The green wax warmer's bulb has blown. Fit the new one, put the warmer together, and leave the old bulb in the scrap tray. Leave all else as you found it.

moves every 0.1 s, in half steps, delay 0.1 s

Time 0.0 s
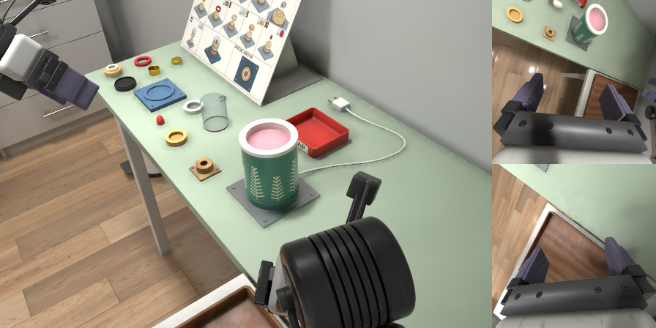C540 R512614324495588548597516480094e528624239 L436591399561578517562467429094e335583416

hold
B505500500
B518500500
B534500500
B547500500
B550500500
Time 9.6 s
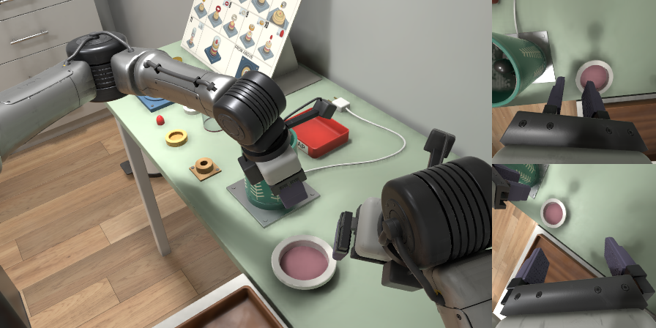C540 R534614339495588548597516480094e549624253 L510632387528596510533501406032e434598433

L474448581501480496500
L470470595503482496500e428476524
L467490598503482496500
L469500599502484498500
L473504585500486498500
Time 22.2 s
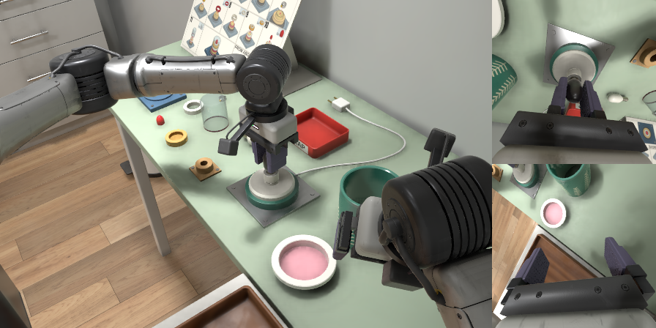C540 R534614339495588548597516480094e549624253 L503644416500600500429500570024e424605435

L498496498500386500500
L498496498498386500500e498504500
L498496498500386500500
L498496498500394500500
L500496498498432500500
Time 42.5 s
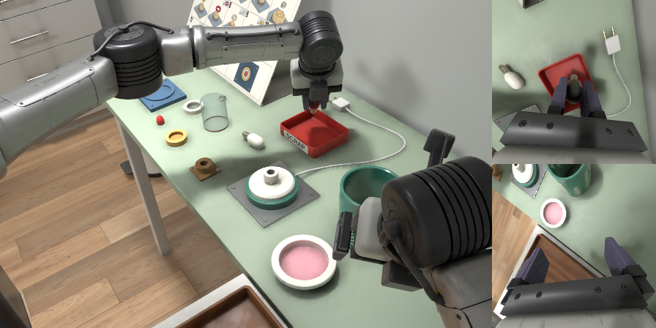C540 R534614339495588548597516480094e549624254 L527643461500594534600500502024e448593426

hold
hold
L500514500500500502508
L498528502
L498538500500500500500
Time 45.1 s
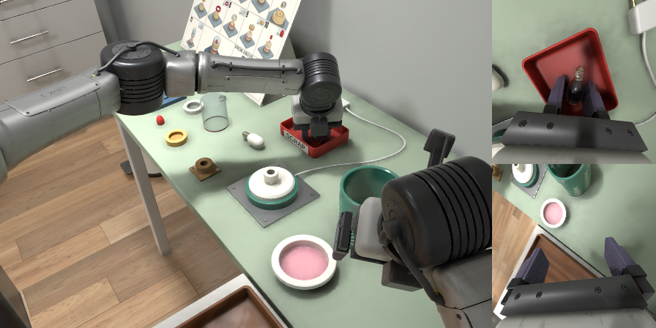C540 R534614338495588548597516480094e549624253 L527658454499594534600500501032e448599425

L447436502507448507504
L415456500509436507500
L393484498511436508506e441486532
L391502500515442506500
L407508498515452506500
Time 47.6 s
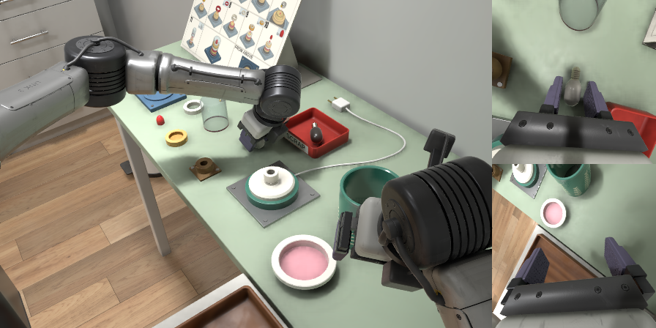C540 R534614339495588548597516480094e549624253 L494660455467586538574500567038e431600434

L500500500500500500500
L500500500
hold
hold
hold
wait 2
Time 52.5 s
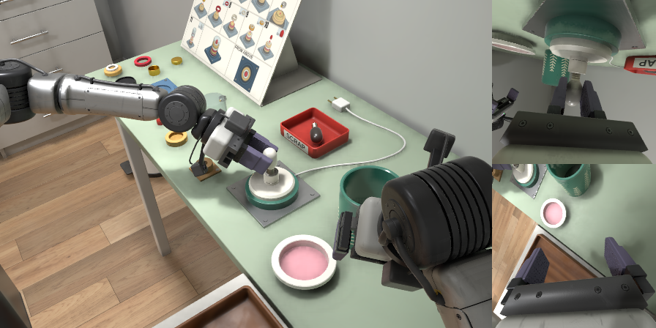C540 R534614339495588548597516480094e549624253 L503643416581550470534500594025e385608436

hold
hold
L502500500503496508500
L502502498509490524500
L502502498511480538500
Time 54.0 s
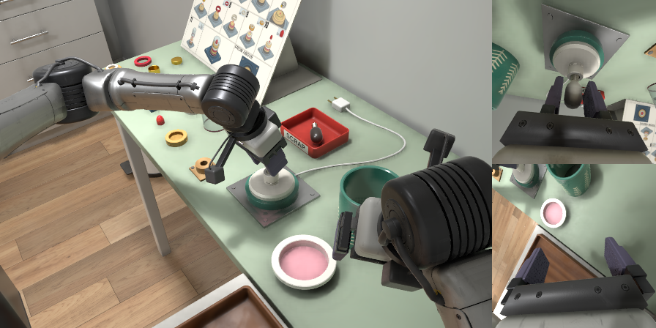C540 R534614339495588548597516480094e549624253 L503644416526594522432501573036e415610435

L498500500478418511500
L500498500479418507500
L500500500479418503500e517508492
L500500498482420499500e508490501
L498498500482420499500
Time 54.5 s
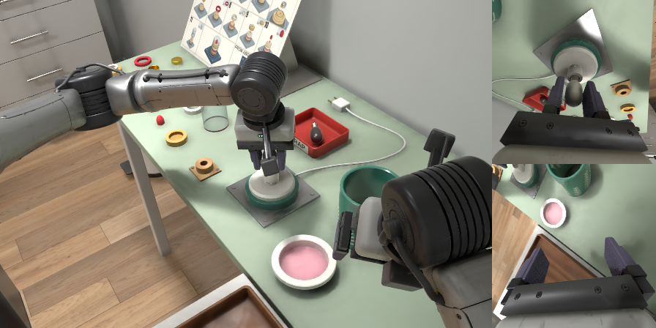C540 R534614339495588548597516480094e549624253 L503644416503599513400502508033e424613432

L498498500482426499500
L500500500486442498500
L500500500492462499488
L500500500496482499500
hold
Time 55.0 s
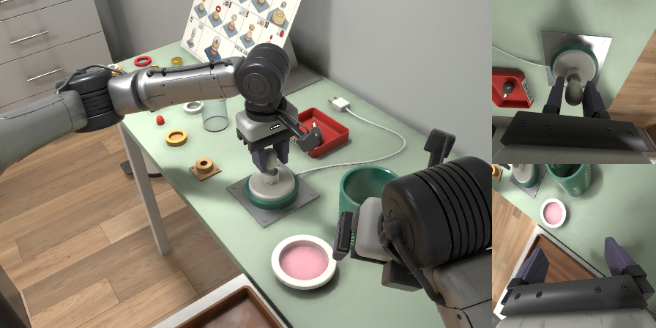C540 R534614338495588548597516480094e549624253 L502643416500600501412500452033e424614432

L500500500500500500500
L500500500500500500492
hold
hold
L500500500500500500504
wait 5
L500500500500546500500
L500500500500592500500e499482506
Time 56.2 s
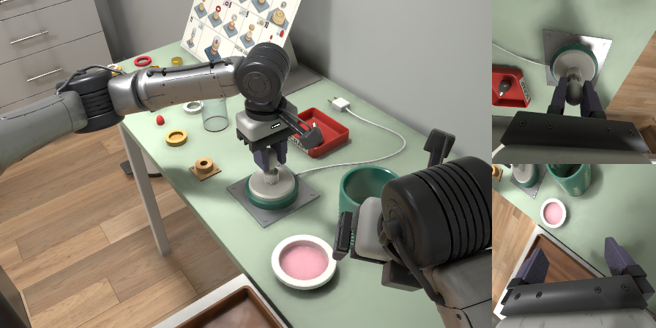C540 R534614339495588548597516480094e549624253 L502643416500600500414500450025e424614432

L500500500500612500500
L500500500500614500500
L500500500500614500500
L500500500500614500500
L500500500500614500500e499486504
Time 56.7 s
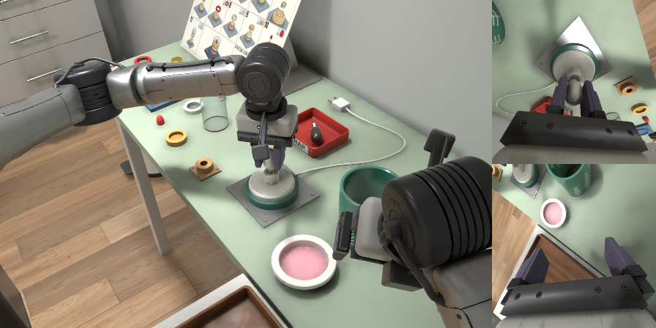C540 R534614339495588548597516480094e549624253 L503643416500600500408500540025e424610433

L500502500500614500500
L500502500500614500500
L500502500500614500500
L498504500500614500500e495484505
L498504500500616500500
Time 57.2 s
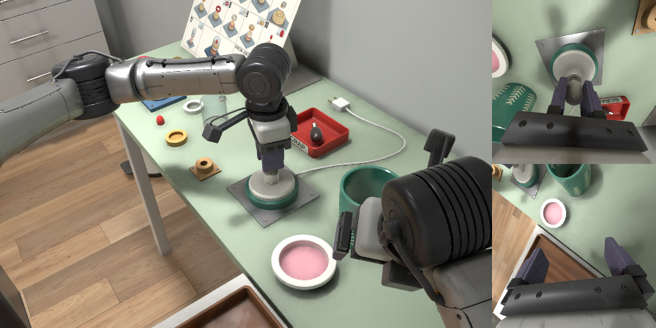C540 R534614339495588548597516480094e549624253 L503643416500600500487500599025e424607434

L498504500500614500500
L500504500500614500500
L500504500500612500500
L500504500500614500500
L500504500500614500500
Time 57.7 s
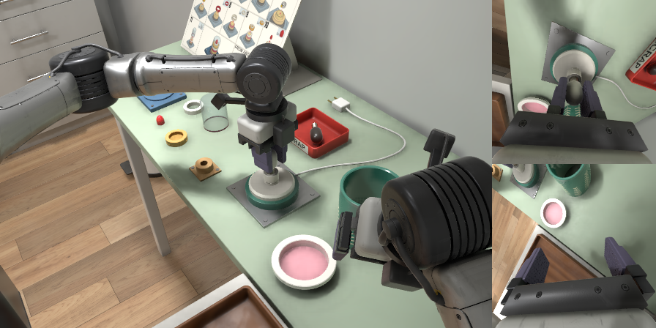C540 R534614339495588548597516480094e549624253 L503644416500600500579500562025e424604435

L500504500500614500500e497488504
L500504500500612500500
L500504500500614500500
L500504500500614500500
L500504500500614500500
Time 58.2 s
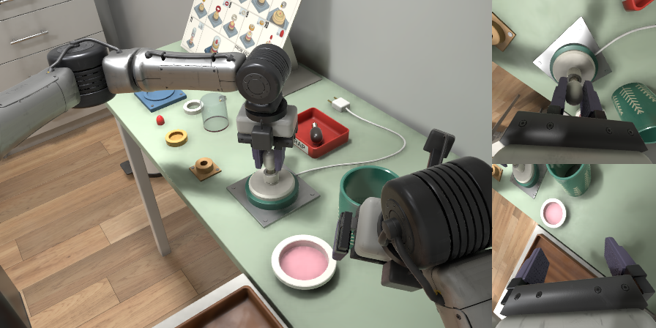C540 R534614339495588548597516480094e549624253 L503644416500600500593500464025e424602435

L500504500500614500500e500488502
L500504500500606500500
L500504500500568500500
hold
L500504500500504500500
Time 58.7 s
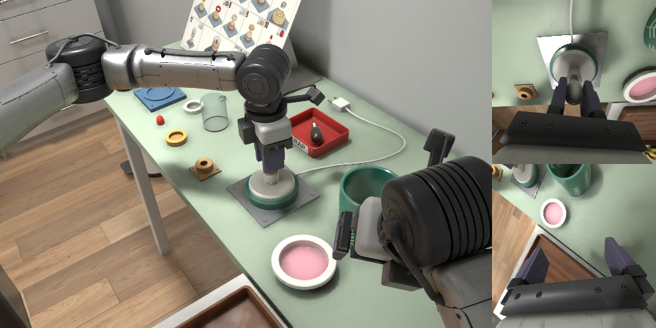C540 R534614339495588548597516480094e549624253 L502644416500600500530500405025e423600436

hold
L500504500500500500510
L500504500500502500507
L500504500500496500500
L500504500500458500500
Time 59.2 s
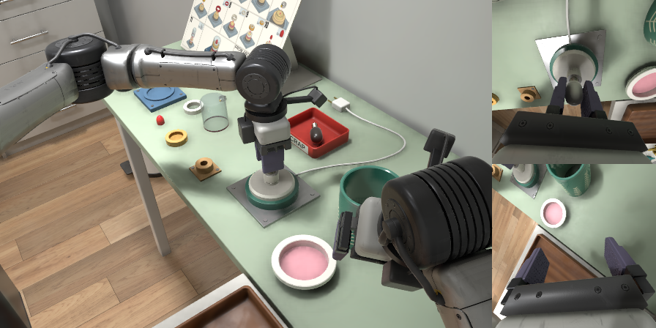C540 R534614339495588548597516480094e549624253 L502644416500600500527500404031e423600436

L500500500500418500500
L500498500500398500500
L500498500500396500500
L500500500500394500500
L500500500500394500500e504502499
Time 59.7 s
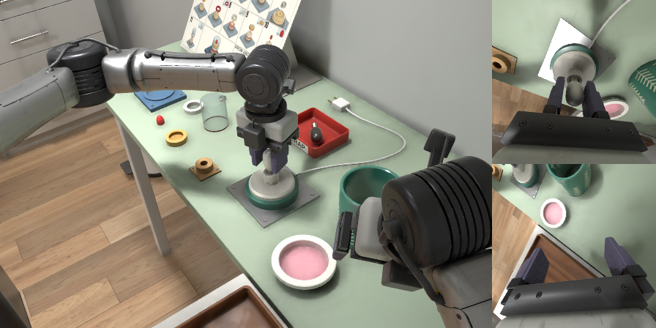C540 R534614339495588548597516480094e549624253 L502644416500600500586500449032e423602436

L500500498500394500500
L500500500500394500500
L500500500500396500500
L500500500500394500500
L502498500500396500500
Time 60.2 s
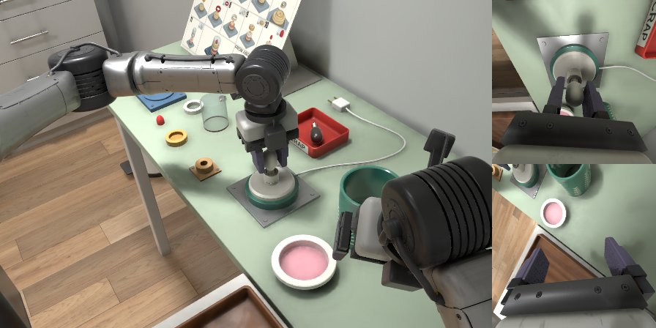C540 R534614339495588548597516480094e549624253 L502644416500600500591500542032e423604435

L500500500500396500500e502504498
L500500500500394500500
L500500500500394500500
L500500500500394500500
L500500500500394500500
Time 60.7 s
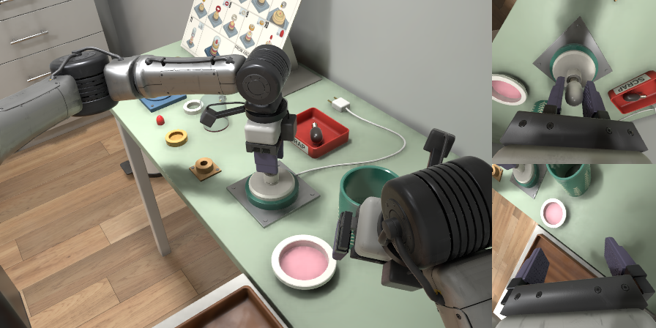C540 R534614339495588548597516480094e549624253 L502644416500600500518500598032e424606435

L500500500500394500500e500506498
L500500500500394500500
L500500500500394500500
L500500500500394500500
L500500500500396500500
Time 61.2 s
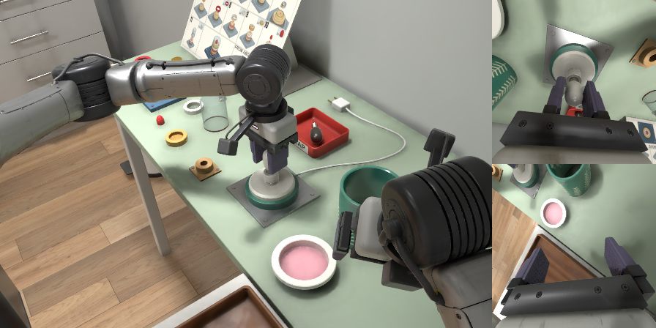C540 R534614339495588548597516480094e549624253 L502644416500600500430499571032e424609434

L500500500500396500500e500508498
L500500500500394498500
L500500500500394498500
L500500500500396500500
L500500500500402500489
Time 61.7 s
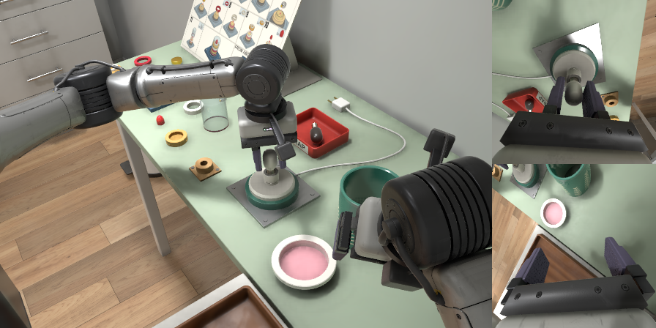C540 R534614339495588548597516480094e549624253 L502644416500600500401500484032e424612433

L500500500500434500500
L500500500500480500500
L500500500500540500500e499488504
L500500500500586500492
L500500500500610500500
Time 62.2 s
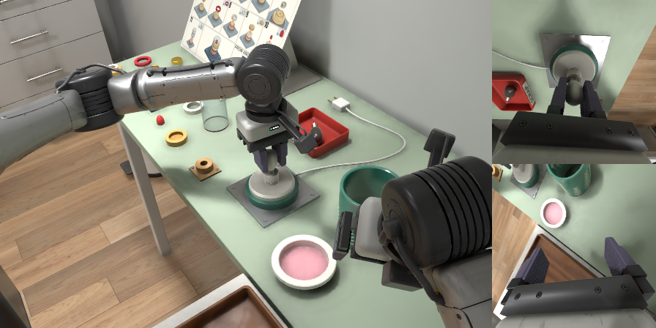C540 R534614339495588548597516480094e549624253 L503644416500600500406500467025e424613432

L500500500500614500500
L500500500500614500504
L500500500500614500500
L500500500500614500500e499482506
L500502500500612500500
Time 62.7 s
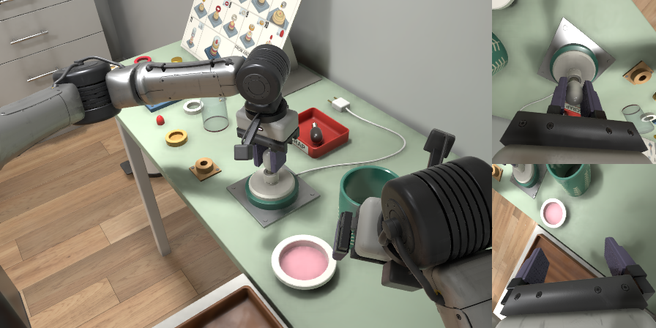C540 R534614339495588548597516480094e549624253 L503644416500600500423500564025e424610433

L500502500500612500500
L500502500500614500500
L500504500500614500500
L500504500500614500500
L500504500500614500500e497486504
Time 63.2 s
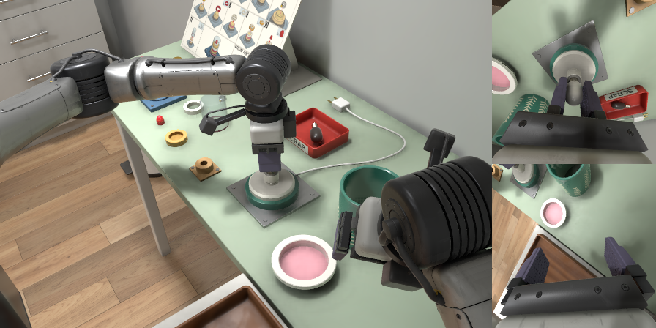C540 R534614339495588548597516480094e549624253 L503644416500600500514500599025e424607434

L500504500500614500500
L500504500500614500500
L500504500500614500500
L500504500500614500500
L500504500500614500500
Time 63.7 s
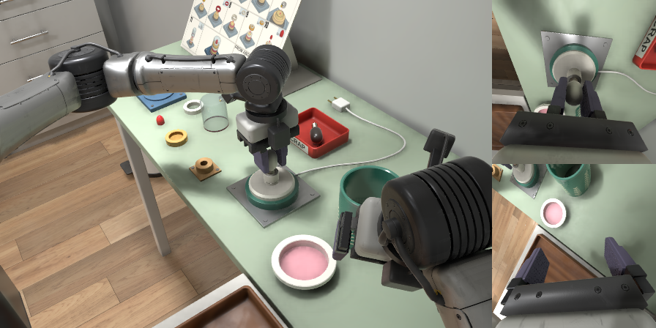C540 R534614339495588548597516480094e549624253 L503644416500600500592500538025e423604435

L500504500500612500500e502486502
L500504500500614500500
L500504500500614500500
L500504500500614500500
L500504500500614500500
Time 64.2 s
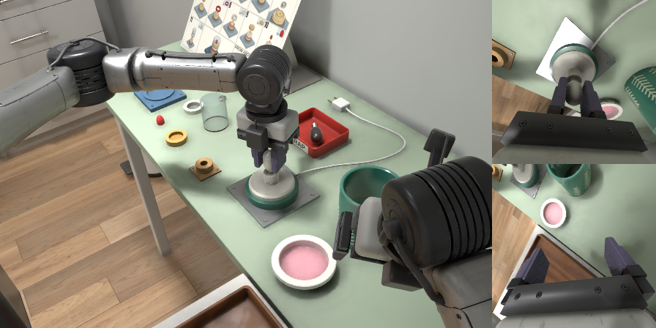C540 R534614339495588548597516480094e549624253 L503644416500600500581500441025e424601435

L500504500500608500500
L500504500500568500500
L500504500500526500500
hold
hold
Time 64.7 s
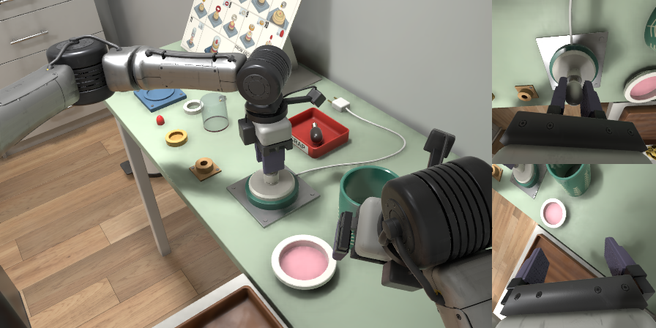C540 R534614339495588548597516480094e549624253 L503644416500600500531500405025e424601436

L500504500500500500510
L500504500500494500507
L500504500500456500500e502496500
L500504500500414500500
L500502500500390500500
L500500500500386500500
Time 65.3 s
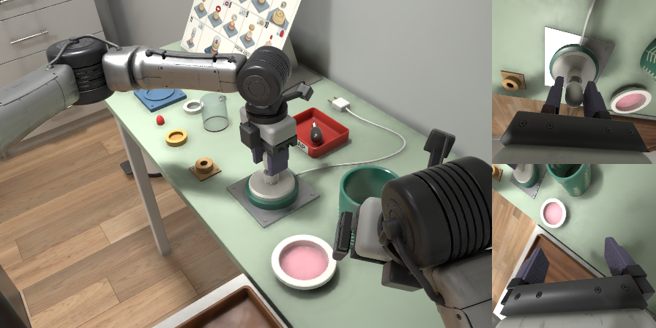C540 R534614339495588548597516480094e549624253 L503645416500600500566500425035e424600436

L500500500500386500500
L500498500502386500500
L500498498500388500500
L500500498500386500500e498504500
L500500500500386500500
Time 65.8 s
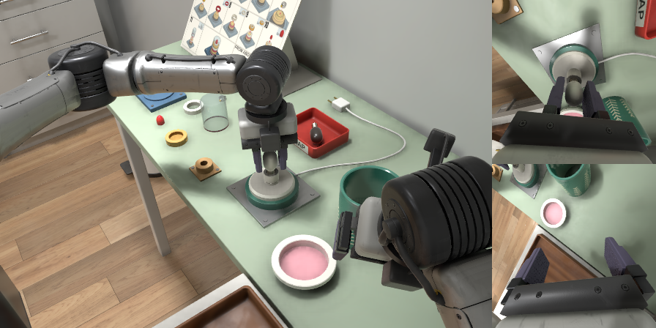C540 R534614339495588548597516480094e549624253 L502645416500600500598500518032e423604435

L500498502500386500500
L500500500500388500500
L500502500500386500500
L500500500500386500500
L500500500500386500500e500506498
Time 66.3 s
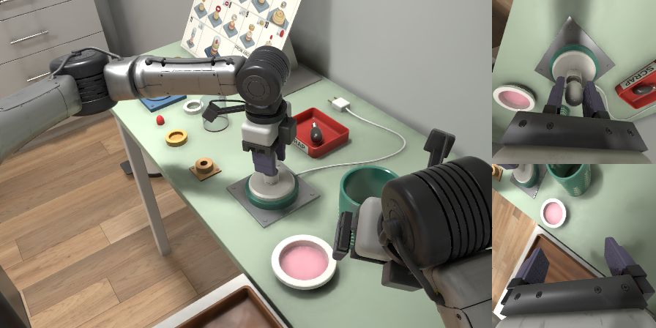C540 R534614339495588548597516480094e549624253 L502645416500600500535500594032e423606435

L500500500500386500500
L500500500500386500500
L500500500500386500500
L500500500500386500500
L500500500500386500500e500508498
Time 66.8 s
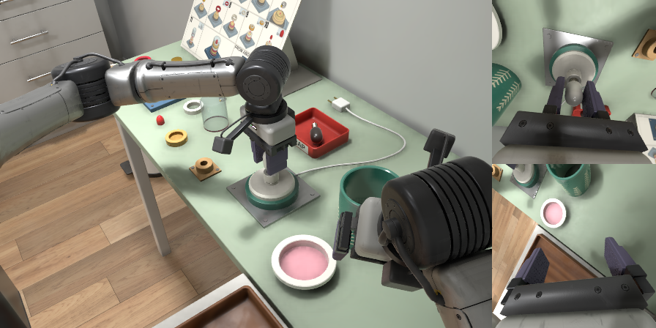C540 R534614339495588548597516480094e549624253 L502644416500600500437500578032e424609434

L500498500500388500500
L500500500500386500500
L500500500500386500500
L500500498500386500500
L500500500500394500488e503510496
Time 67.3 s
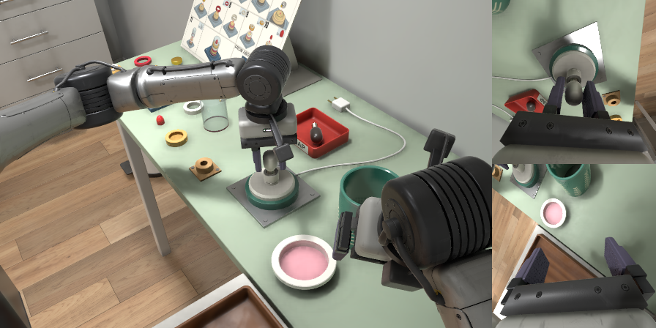C540 R534614339495588548597516480094e549624253 L502644416500600500401500487032e424612433

L500500500500430500500
L500498502500478498500
L500500500500538498500
L500502500500586500500
L500502500500610500500
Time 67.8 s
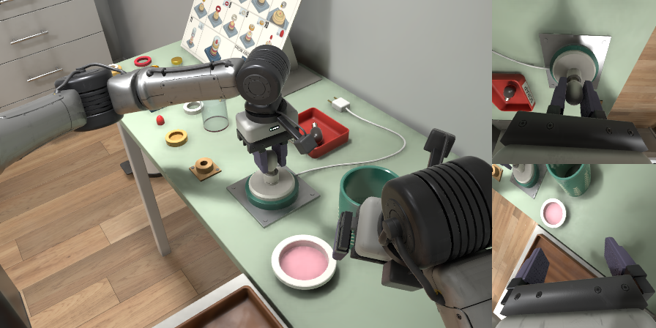C540 R534614339495588548597516480094e549624253 L503644416500600500406500466025e424613432

L500502500500614500500
L500502500500614500493e499482506
L500502500500614500504
L500502500500612500500
L500502500500612500500
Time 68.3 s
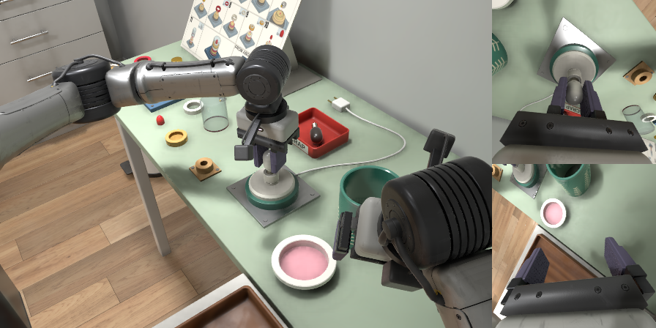C540 R534614339495588548597516480094e549624253 L503644416500600500423500563025e424609434

L500504500500614500500
L500504500500614500500
L500504500500614500500e497486504
L500506500500614500500
L500506500500614500500
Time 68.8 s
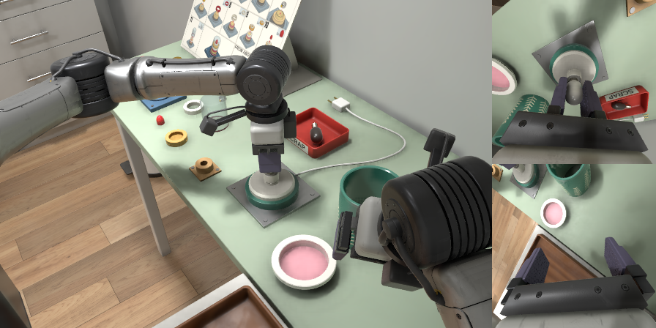C540 R534614339495588548597516480094e549624253 L503644416500600500514500599025e424607434

L500506500500614500500
L500506500500614500500
L500506500500614500500
L500506500500612500500e497488504
L500506500500612500500
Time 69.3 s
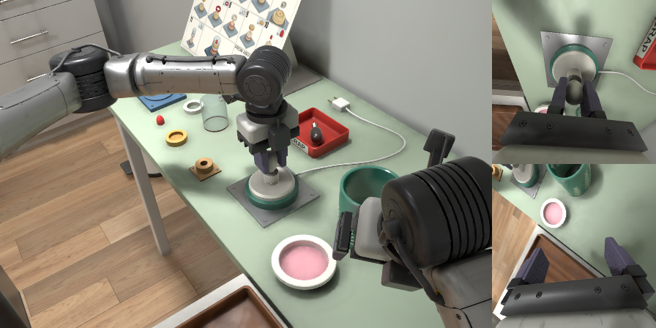C540 R534614339495588548597516480094e549624253 L503645416500600500592500538025e424604435

L500506500500614500500
L500506500500614500500
L500506500500614500500
L500506500500614500500e500490502
L500506500500614500500
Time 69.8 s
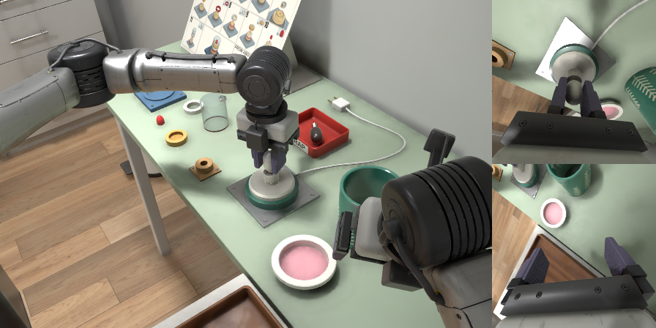C540 R534614339495588548597516480094e549624253 L502645416500600500580500441025e424602435

L500506500500606500500
L500506500500568500500
L500506500500526500500
hold
hold
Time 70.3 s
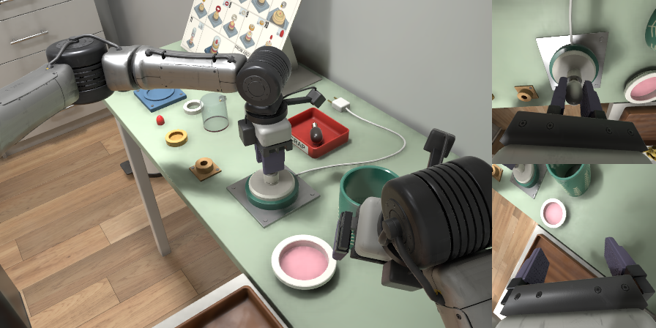C540 R534614339495588548597516480094e549624253 L502645416500600500531500405025e423600436

L500506500500502500510
L500506500500496500507
L500504500500456500500
L500504500500414500500
L500500500500394500500e498504500
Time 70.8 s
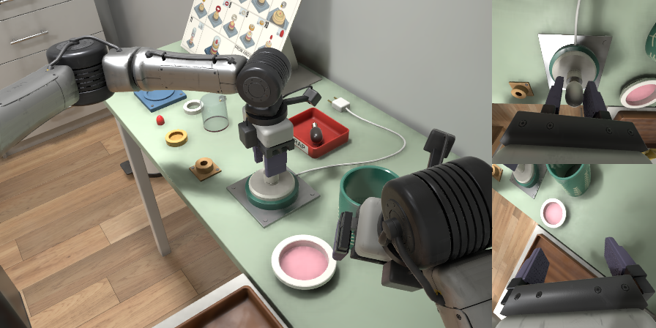C540 R534614339495588548597516480094e549624253 L502645416500600500549500413032e423601436

L500500500500390500500
L502498500500390500500
L500498498500390500500
L500500498500390500500
L500500500500390500500e498504500
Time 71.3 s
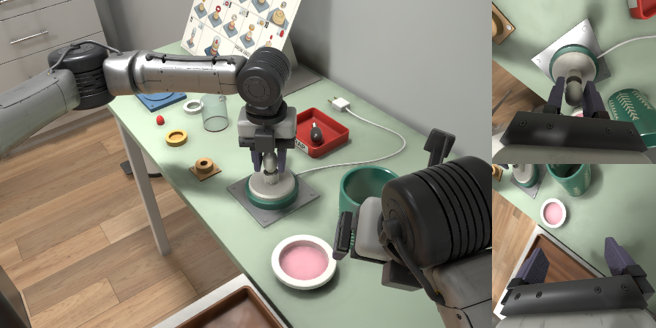C540 R534614339495588548597516480094e549624253 L502645416500600500600500494032e423603435

L500500502500390500500
L500498502500390500500
L500500500500390500500
L500500498500388500500
L500500498500390500500
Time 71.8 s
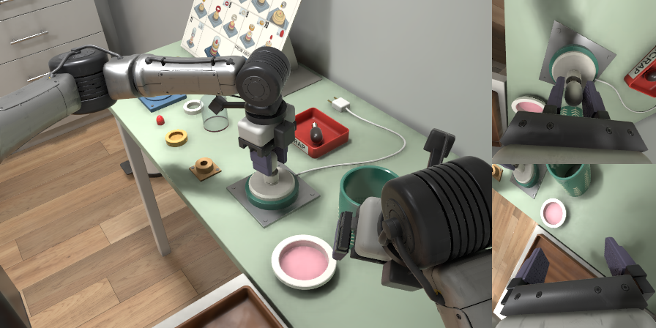C540 R534614339495588548597516480094e549624253 L502645416500600500559500581032e423605435

L500500500500390500500e502504498
L500500502500388500500
L500500502500390500500
L500500500500390500500
L500500498500390500500
